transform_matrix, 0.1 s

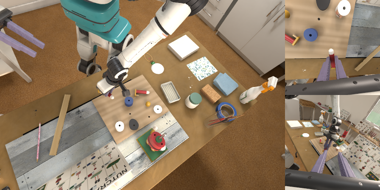R 433 53 335, -10 86 -49, 96 22 19, 40. L 374 285 99, 3 -24 -97, 95 -31 10, 16. Base. Camera 635 518 801, -43 -9 -90, -43 90 11
right matrix: -0.276 0.956 -0.102 0.433 0.453 0.223 0.863 0.053 0.848 0.192 -0.495 0.335; gripper: 0.040
left matrix: 0.325 0.945 0.028 0.374 0.920 -0.309 -0.243 0.285 -0.221 0.104 -0.970 0.099; gripper: 0.016
base: 0.000 0.000 0.000

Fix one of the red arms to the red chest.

right matrix: -0.511 0.837 -0.194 0.436 0.399 0.431 0.809 0.058 0.761 0.336 -0.555 0.334
left matrix: 0.567 0.823 0.049 0.376 0.800 -0.535 -0.272 0.272 -0.197 0.194 -0.961 0.131; gripper: 0.000
